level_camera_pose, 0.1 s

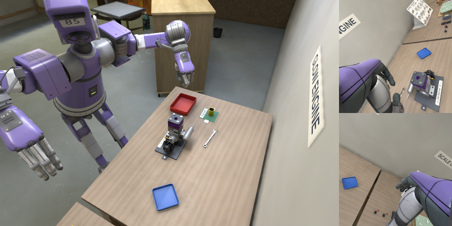R -311 411 298, 0 100 0, 79 0 -61, 96, tips 15 -12 123, 21 106 124, 4 106 125, -13 107 122. L 53 517 747, 0 100 0, -39 0 92, 11, tips 18 -28 106, 18 -65 108, 6 -43 74, -10 -40 66. Base. Camera 796, 0 68 74, 100 1 0
R422603325500600500579500439096t500500500i500500500m500500500r500500500 L513629437500600500461500592011t500500500i500500500m500500500r500500500 B500500500

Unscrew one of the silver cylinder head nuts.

L513630436500600500470500596008t500497499i500502499
